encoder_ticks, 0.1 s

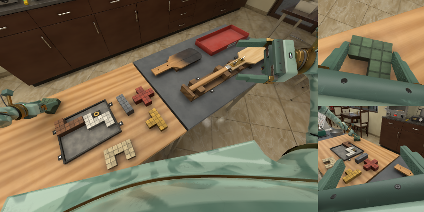R joints -5 42 37 118 -84 93 -96, 367 -322 339, 42 90 -12, 89 -38 27, 110. L joints 82 59 -129 60 32 18 -122, 576 514 35, 73 -17 -66, -24 -97 -1, 82. Torso joints 374. Base. Camera 119 -14 575, 50 -10 -86, -20 -98 0
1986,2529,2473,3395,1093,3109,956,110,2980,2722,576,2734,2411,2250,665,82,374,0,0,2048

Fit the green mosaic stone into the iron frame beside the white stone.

1985,2529,2475,3395,1093,3110,955,110,3016,2740,562,2776,2405,2221,683,67,374,0,0,2048
